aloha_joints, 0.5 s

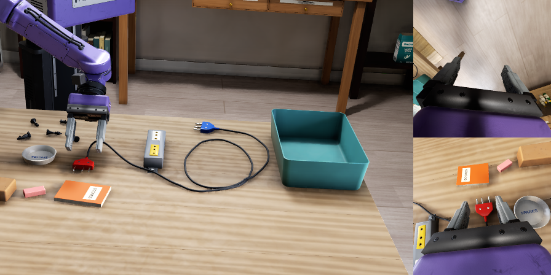R joints 109 54 44 96 23 79 90, 604 -438 55, 47 -56 -68, -76 -64 0, 59. L joints 152 -4 -32 83 44 -89 -7, 511 416 301, 0 0 -100, 0 100 0, 94. Torso joints 711. Camera 1604 -1211 736, -56 69 -46, 75 66 7
[2.649, -0.062, -0.566, 1.454, 0.772, -1.551, -0.119, 1.00, 1.894, 0.935, 0.771, 1.684, 0.410, 1.373, 1.562, 0.63, 0.711]

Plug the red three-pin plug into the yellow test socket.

[2.649, -0.062, -0.566, 1.454, 0.772, -1.551, -0.119, 1.00, 1.802, 0.904, 0.783, 1.617, 0.406, 1.308, 1.625, 0.63, 0.711]
